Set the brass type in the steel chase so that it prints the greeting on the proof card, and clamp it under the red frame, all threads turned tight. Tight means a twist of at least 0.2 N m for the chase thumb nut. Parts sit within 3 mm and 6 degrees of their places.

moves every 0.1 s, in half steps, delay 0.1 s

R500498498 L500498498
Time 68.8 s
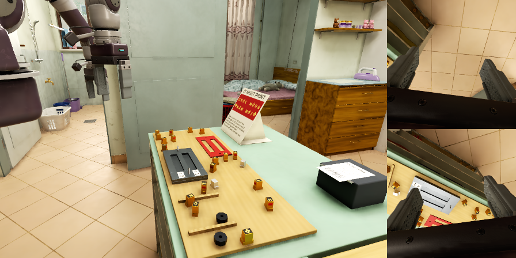C519 R449530399500600500418500557094e437415363 L401550490501600501418500557094e378444446

B502501497
B507502488
B513505475
B520507463
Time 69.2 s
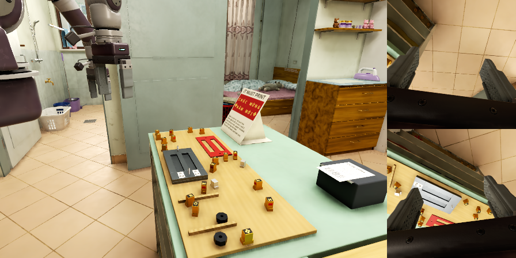C519 R450530399500600501420500559094e437415364 L405550491501600501420500559094e380445447

B527509452
B532510443
B537512435
R500500498 B540513428
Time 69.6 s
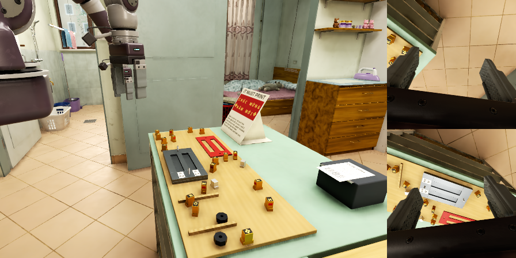C519 R461530400500600500429500571094e443415366 L430551498501600500429500571094e397445457

B542513424
B543513423
B544513422
B542512425
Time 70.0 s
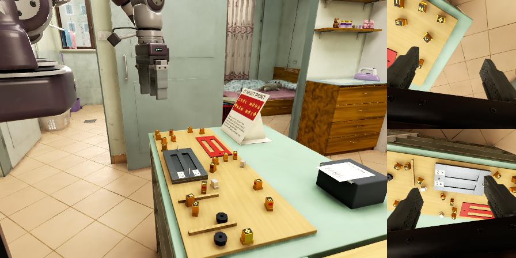C519 R478530398500600500448500585094e452415369 L470551500501600500447500585094e427445468

B539512430
B536511435
B532510443
B526509453
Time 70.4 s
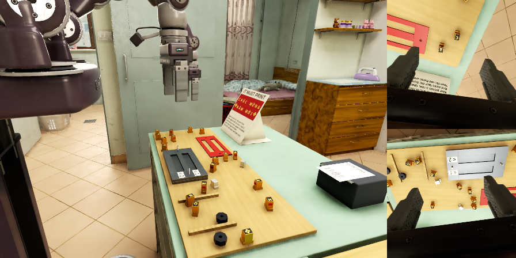C519 R491530393500600500464500593094e461415370 L502551495501600500464500593094e458444471

B520507463
B514505475
B507503488
hold
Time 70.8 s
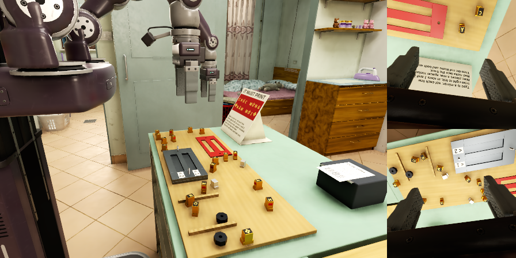C519 R499530389500600500475499597094e466415369 L522551489501600500475500597094e475444470

hold
hold
hold
hold
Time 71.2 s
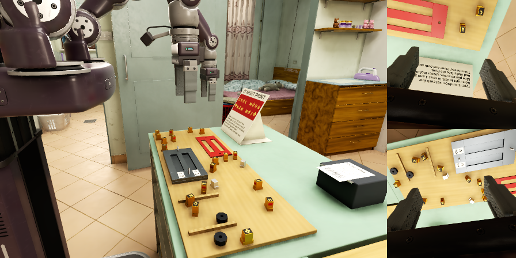C519 R498530389500600501475500597094e466415370 L521550489501600500475500597094e475444470

hold
hold
hold
R498500498 L498500498
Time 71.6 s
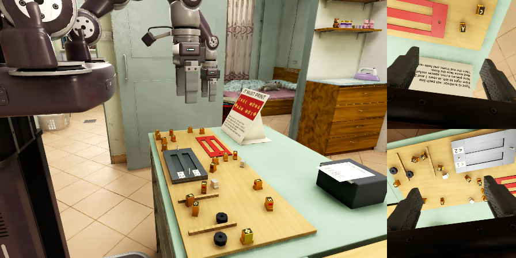C519 R498530389500600500475500597094e466415370 L521550489501600500475500597094e475444470

R498510498e502512500 L498510498e502512500
R500524500e500528500 L500524500e500528500
R500538500e500540500 L498538500e500542500
R498550500e506548502 L498548500e502550500
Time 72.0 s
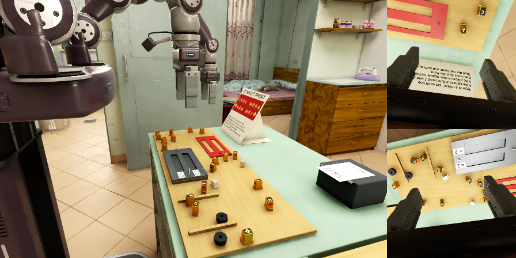C519 R498533389500600500475500597094e466418370 L522553489501600500475500597094e476447470

R498554498e510550505 L498552498e504552502
R498546498e504546502 L498546498e502548500
R498542498e500544500 L498542498e502544500
R496542498e500544500 L498542498e502544500
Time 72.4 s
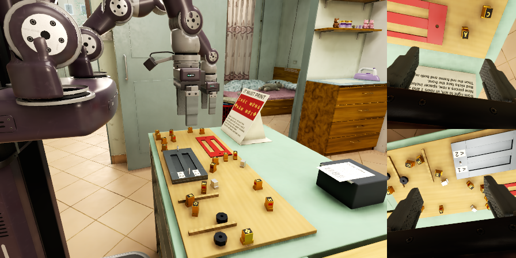C519 R499545389500600500475500597094e467428370 L522565489501600500475500597094e476458471

R498540500e500542500 L498540498e500544500
R498534500e498540498 L498534500e498540500
R498526498e492536496 L498526500e496534500
R498512498e494520496
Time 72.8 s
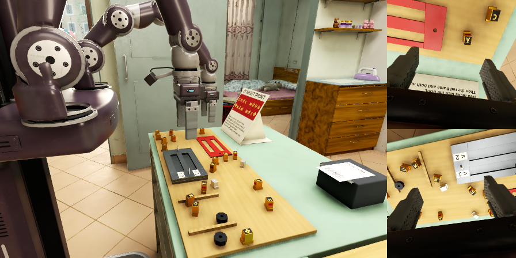C519 R498554389500600500475500597094e467437370 L521574489501600500475500597094e476467471

L498500498
hold
hold
hold
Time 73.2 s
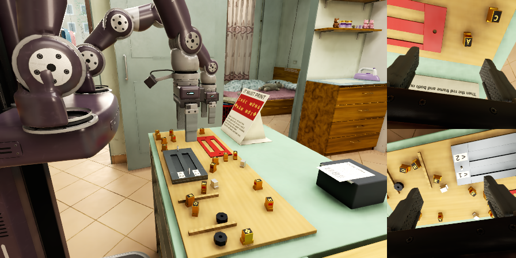C519 R498555389500600500475500597094e466440370 L521575489501600500475500597094e475469470

R511510479500518500460 L490504503500520500460
R524524455500538500460 L477508509500544500460
R540538432500558500460 L465512512500570500460
R549548413500572500478 L459516516500588500473
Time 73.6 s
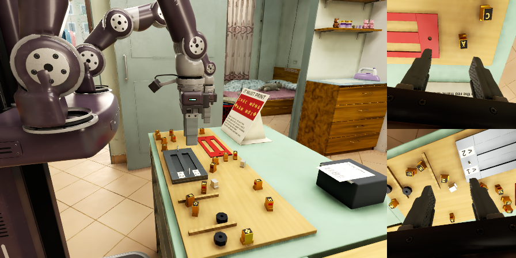C519 R501557385500600501489499599054e469441368 L519576490501600500491500600058e475469471

R553552403498580500500 L455520518500596500500
R555554401498584498500 L451520519500600500500
R555554401498584498500 L453516519500600500500
R555554401496584498500 L455512518500596502500
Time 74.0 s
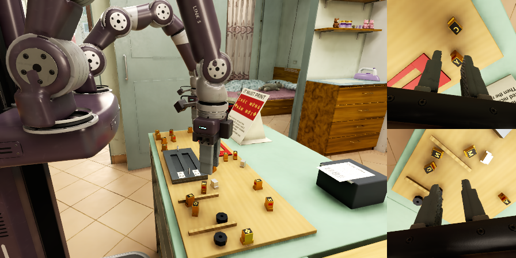C519 R514570363499600501551499586032e483449360 L509581495501600500564500577031e472468475

R555552403496582498500 L463512514500578502500
R553552405496580498500 L471514510500556500500
R544542422498566498500 L484510505500530500500
R531530444498548498500
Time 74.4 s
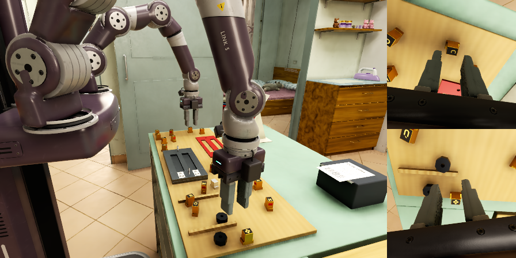C519 R526581343499600501590500543032e496460347 L502584498500600500594500535031e469469478

R516514469498526498500
hold
hold
R498498500498500500500
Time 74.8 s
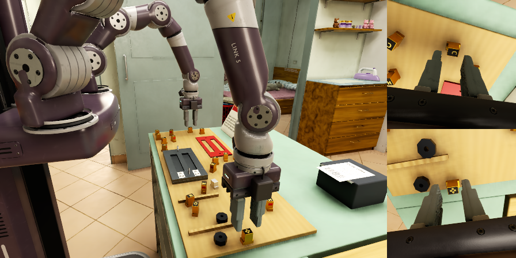C519 R530584337500600501596500527032e499465342 L502584498500600500594500533031e469469478

hold
hold
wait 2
L496498500
R496498500 L496496500
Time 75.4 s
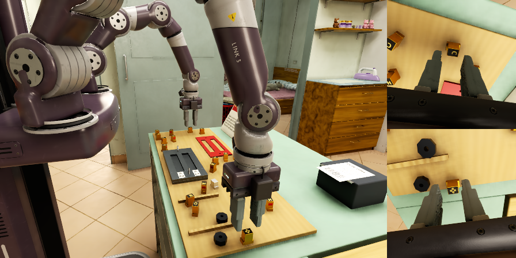C519 R530584337500600500596500527032e499465342 L502584498500600500594500534031e469469478

hold
hold
hold
R500506500500502500500
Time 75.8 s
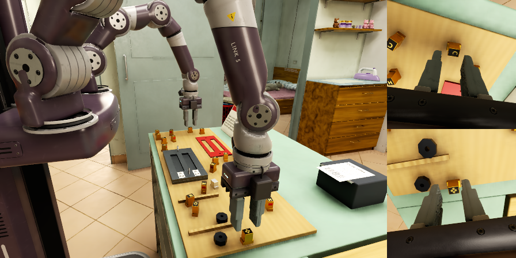C519 R529583337500600500596500527032e499465342 L502584498500600500594500534031e469469478

R500516502500504500500
R500524502500504500500
R502526500
R500522500
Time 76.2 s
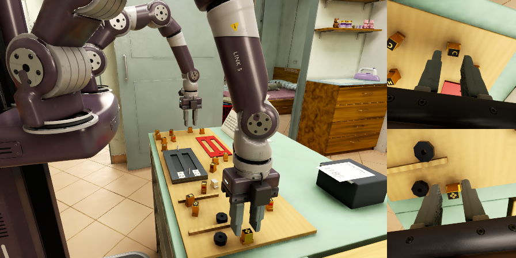C519 R530588338499600500597501525032e500468342 L502584498500600500594500534031e469469478

R498512500500502498468
hold
R498498500500500500500
hold
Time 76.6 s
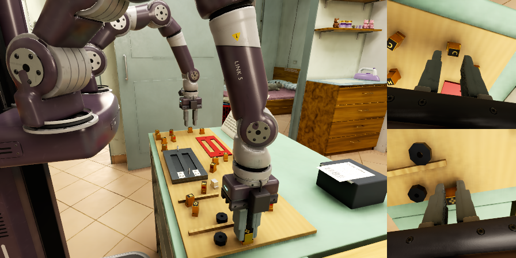C519 R530590337500600500597500524017e502470342 L502584498500600500594500534031e469469478

R500494500
R500474500
R498450502
R485442521
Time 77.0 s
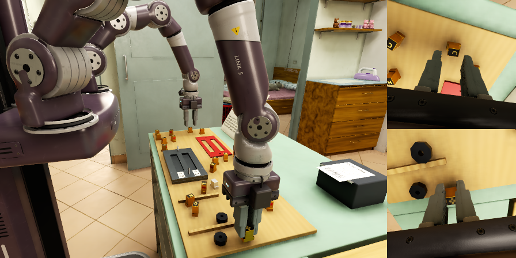C519 R530587338500600500597500524017e501469342 L502584498500600500594500534031e469469478

R473448547
R458468576
R447488597
R440498605
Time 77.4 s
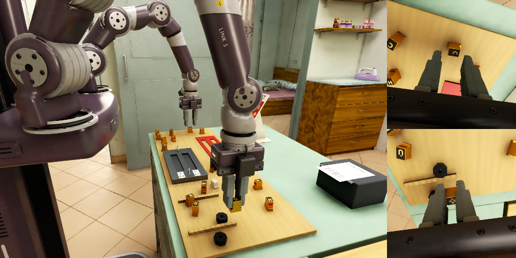C519 R523578350500600499597500524017e495459349 L502584498500600500594500534031e469469478

R438498607
R438498607
R438498607502498500500
R438498607
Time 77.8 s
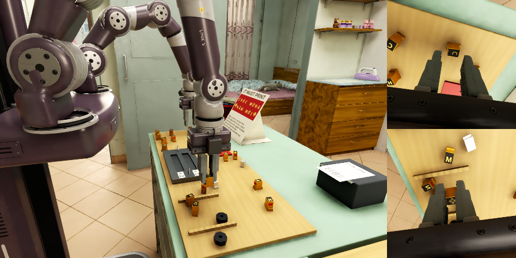C519 R511578373500600499597500524017e489456365 L502584498500600500594500534031e469469478

R436500607
R438500607
R440500603
R451502586
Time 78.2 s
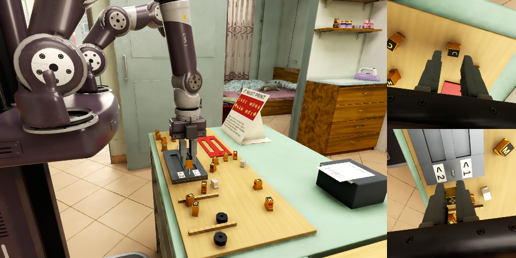C519 R498578395501600499597500525017e481455381 L502584498500600500594500534031e469469478

R465508560
R481520527
R494526502
R500518494
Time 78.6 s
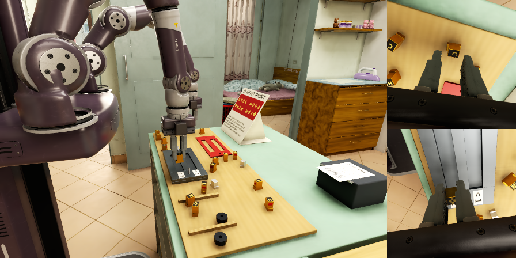C519 R492581406500600499597500525017e476458391 L502584498500600500594500534031e469469478

hold
R498500498 L498498498
hold
hold
